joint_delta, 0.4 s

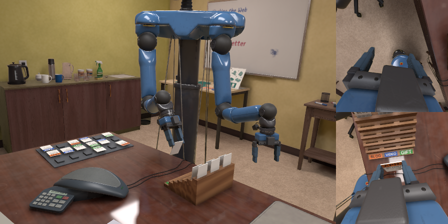R joints -32 9 106 11 -82 -27, 494 88 152, 35 43 -83, 85 -52 9, 53. L joints 42 6 104 0 -104 -20, 384 490 88, 8 7 -99, 38 -93 -4, 94. Torso joints 678. Base. Camera 1621 357 598, -93 -26 -25, -28 96 3

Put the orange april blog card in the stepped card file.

R399548382490731572495 L500500500500500500500 B500500500
